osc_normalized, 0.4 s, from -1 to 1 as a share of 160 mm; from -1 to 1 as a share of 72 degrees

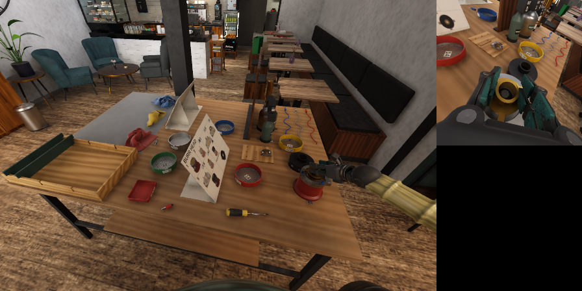R 584 -655 173, 81 0 -59, 0 -100 0, 43. Base. Head -16 40. Camera 131 -24 817, 74 -21 -64, -27 -96 0

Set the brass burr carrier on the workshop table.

[-0.005, -0.002, 0.097, 0.000, 0.000, 0.000, 0.40, 0.000, 0.000, 0.000, 0.000, 0.000]
